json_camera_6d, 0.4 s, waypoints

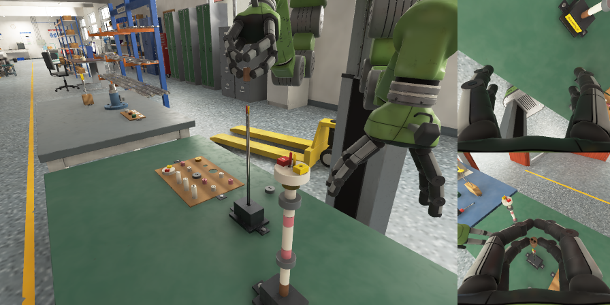R 30 -161 474, -24 85 -48, -95 -10 30, 0, tips 18 -6 146, 18 7 146, -18 13 146, -18 -14 147. L 250 68 432, -9 94 34, -96 -17 22, 126, tips 18 74 147, 18 -74 147, -18 -74 147, -18 74 147. Base. Camera 404, -4 -91 -41
{"right": {"position": [0.030, -0.161, 0.474], "rotation": [-0.207, -0.524, -0.826, -0.949, -0.096, 0.299], "gripper": 0.000, "thumb": [0.018, -0.006, 0.146], "index": [0.018, 0.007, 0.146], "middle": [-0.018, 0.013, 0.146], "ring": [-0.018, -0.014, 0.147]}, "left": {"position": [0.250, 0.068, 0.432], "rotation": [-0.268, 0.304, -0.914, -0.959, -0.174, 0.223], "gripper": 0.126, "thumb": [0.018, 0.074, 0.147], "index": [0.018, -0.074, 0.147], "middle": [-0.018, -0.074, 0.147], "ring": [-0.018, 0.074, 0.147]}, "base": [0.000, 0.000, 0.000]}

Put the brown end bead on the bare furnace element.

{"right": {"position": [0.037, -0.023, 0.536], "rotation": [-0.207, -0.528, -0.824, -0.949, -0.096, 0.300], "gripper": 0.000, "thumb": [0.018, -0.003, 0.145], "index": [0.018, 0.004, 0.145], "middle": [-0.018, 0.007, 0.145], "ring": [-0.018, -0.008, 0.145]}, "left": {"position": [0.250, 0.068, 0.432], "rotation": [-0.268, 0.304, -0.914, -0.959, -0.174, 0.224], "gripper": 0.126, "thumb": [0.018, 0.074, 0.147], "index": [0.018, -0.074, 0.147], "middle": [-0.018, -0.074, 0.147], "ring": [-0.018, 0.074, 0.147]}, "base": [0.000, 0.000, 0.000]}
